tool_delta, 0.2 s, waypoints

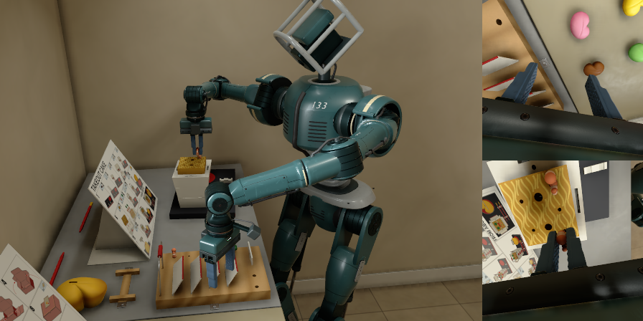R -171 601 1548, 0 100 -1, 100 0 2, 12. L -62 685 930, 0 100 0, -50 0 -87, 68. Base. Camera 836, -1 38 92, 100 2 0

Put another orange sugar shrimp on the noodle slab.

R523500508500501500499 L500500500 B500500500
